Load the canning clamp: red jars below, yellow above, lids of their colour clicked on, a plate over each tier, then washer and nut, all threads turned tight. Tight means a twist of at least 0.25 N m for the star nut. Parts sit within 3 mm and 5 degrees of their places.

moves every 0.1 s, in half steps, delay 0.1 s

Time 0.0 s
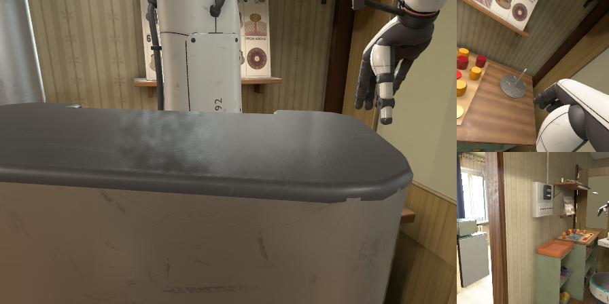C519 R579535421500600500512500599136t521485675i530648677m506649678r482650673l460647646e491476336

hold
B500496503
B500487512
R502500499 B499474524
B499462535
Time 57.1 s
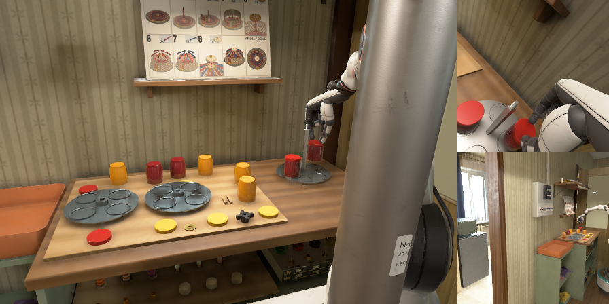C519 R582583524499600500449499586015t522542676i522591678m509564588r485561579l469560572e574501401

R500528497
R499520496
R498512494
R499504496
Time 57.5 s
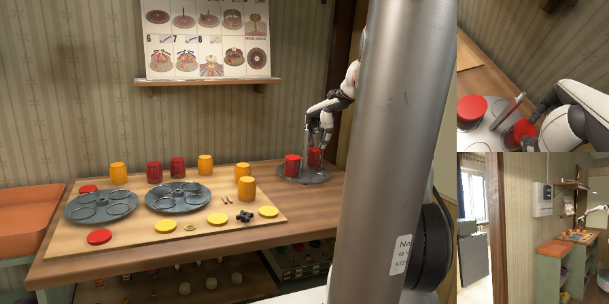C519 R582588524499600500449499586015t522542676i522591678m509564588r485561579l469560572e574502401

hold
R499496498
hold
Rm500500501
Rt501511497i502489497m500500503r500499502l501499502
Rt500502499i500497499m500498510r500497509l501497506
Rt500497500i500503500m499499510r500498509l502495509
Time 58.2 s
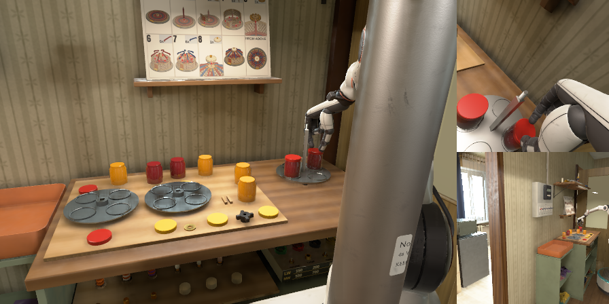C519 R582588524499600500449499586015t522542676i522592678m509564591r485560581l469559573e574502401

Rt499496501m499499506r500498511l501498509
Rt499496501i499504501m500500503
Ri499501500m500500503r500499504l501500503
Rm500500503l501500502
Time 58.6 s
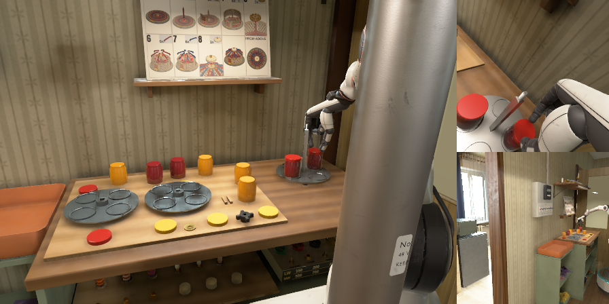C519 R582588524499600500449499586020t521538677i522595678m509562599r486557593l469556583e574502401

Ri500499500m500500503
Rm500500503
Rm500500503
R499494498m500500503
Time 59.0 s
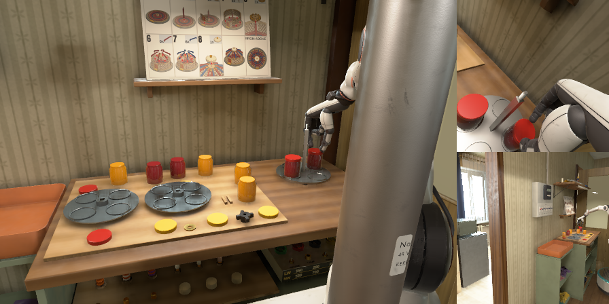C519 R582588524499600500449499586020t521538677i522596678m509562603r486557594l470556585e574502401

R499488498
R496474495
R493458492
R484432485
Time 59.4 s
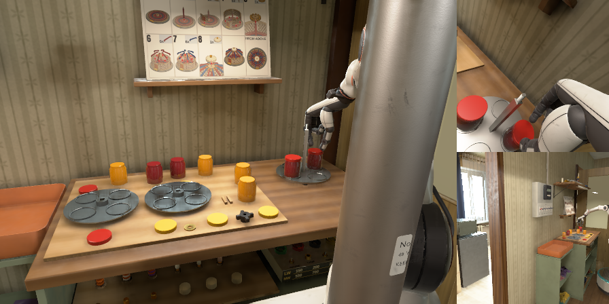C519 R582585523499600500449499586020t521538677i522595678m509562605r486557594l470556585e573500400

R472414477
R465402472499500498500
R461404470
R454422466
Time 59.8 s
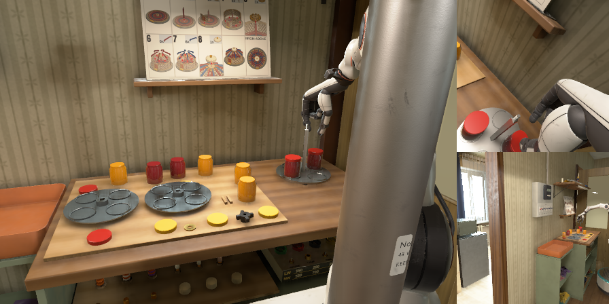C519 R576566519499600501449499586020t521538677i522595678m509562605r486557594l470556585e569493392

R446448459
R431476449
R418500439
R414516435
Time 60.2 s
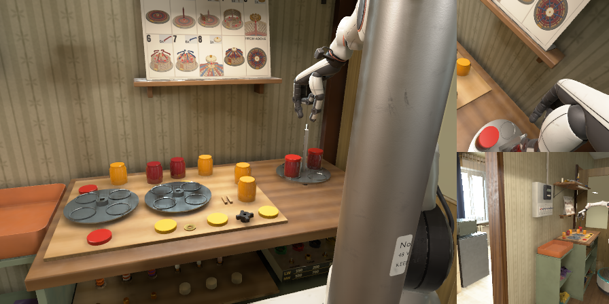C519 R562558509500600500449500586020t521538677i522595678m509562605r486557594l470556585e562485380

R414522435
R412524433
R412522433
R415522436
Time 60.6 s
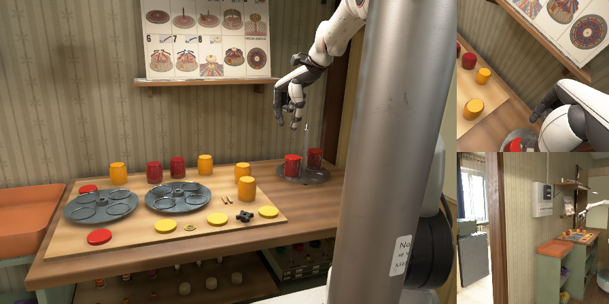C519 R544563495500600500450500586020t521538677i522595678m509562605r486557594l470556585e557479366

R415522436
R417522435
R414524435
R415524436
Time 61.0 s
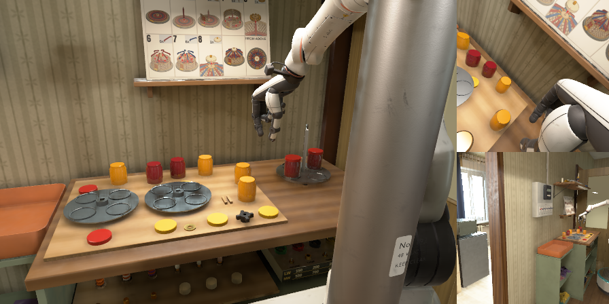C519 R525568481500600500450500586020t521538677i522595678m509562605r486557594l470556585e554477355

R415522436
R414522435
R415524436
R415524436
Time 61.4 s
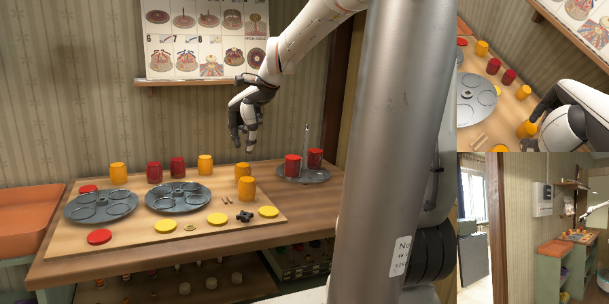C519 R506574467500600500450500586020t521538677i522595678m509562605r486557594l470556585e553476347

R415524436
R416522438
R414524435
R414524435
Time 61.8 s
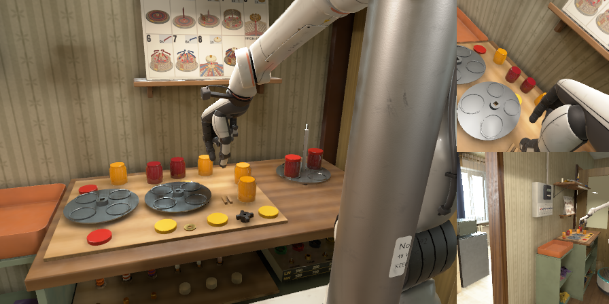C519 R488579454501600500450501586020t521538677i522595678m509562605r486557594l470556585e554476344

R415524436
R416524438
R415524436
R415524436
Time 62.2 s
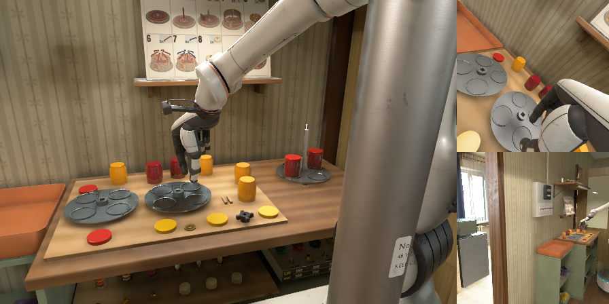C519 R469585440501600500450501586020t521538677i522595678m509562605r486557594l470556585e552476345

R415524436
R414524437
R414524437
R415524436
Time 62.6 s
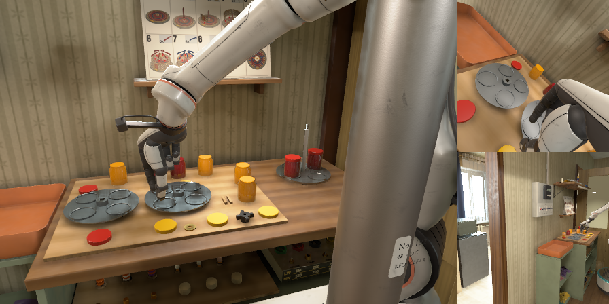C519 R453590428501600500450501586020t521538677i522595678m509562605r486557594l470556585e546477348

R416522438
R422522441
R429520446
R445516458
